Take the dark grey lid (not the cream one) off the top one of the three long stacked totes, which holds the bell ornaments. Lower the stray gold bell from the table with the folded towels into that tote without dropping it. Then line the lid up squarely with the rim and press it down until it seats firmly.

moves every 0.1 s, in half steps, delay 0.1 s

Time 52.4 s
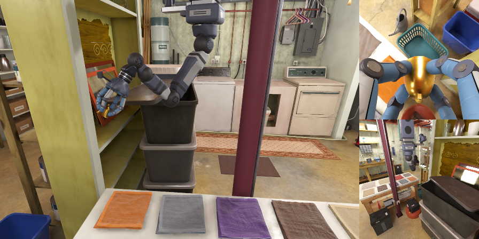C521 R420567453449578463502544590035t500477646i524500646m500528646r472500646e489568503

B504490452
B504488447
B504487441
B504486436
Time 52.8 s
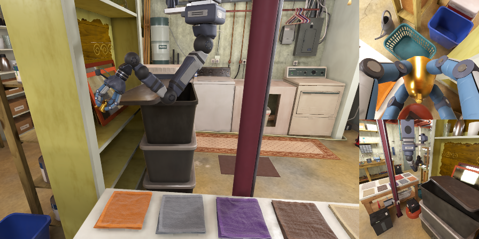C521 R408567478444578472517544588035t500477646i524500646m500528646r472500646e484568518

B505485432
B505484428
B505483424
B506482422
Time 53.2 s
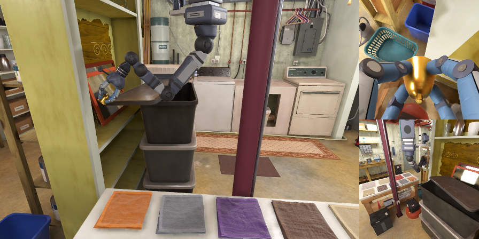C521 R401567508439578483533544583035t500477646i524500646m500528646r472500646e482568532

B506482420
B505482418
B505482417
B506482417
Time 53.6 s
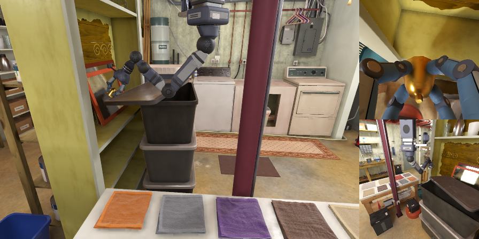C521 R399567550437578498552544573035t500477646i524500646m500528646r472500646e484568553

B506482418
B506482419
B505482420
B505482422
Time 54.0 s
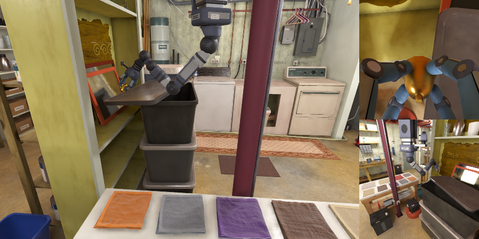C521 R408567591439578514569544557035t500477646i524500646m500528646r472500646e491568573

B505483425
Rt499515494m499476489 B505485429
B505486433
B505486437
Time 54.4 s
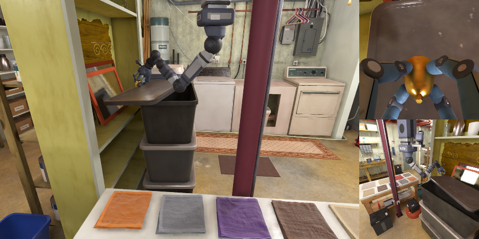C521 R425567627444578528580544540035t500477646i524500646m500528646r472500646e502568589

B504487442
B504488448
B503490454
B503491460
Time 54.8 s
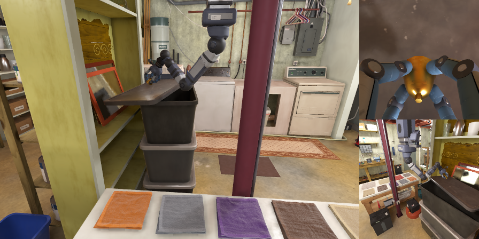C521 R444567650449578537586544525035t500476647i524500646m500528646r472500646e512568600

B503493466
B502494473
B501496480
B501497487
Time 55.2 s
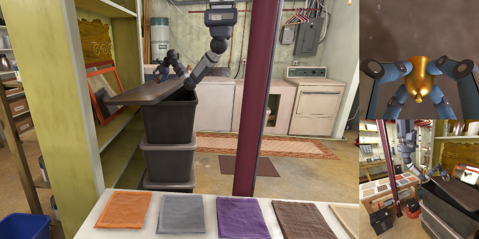C521 R457567663454578543588544515035t500476647i524500646m500528646r472500646e520568605

hold
hold
hold
hold
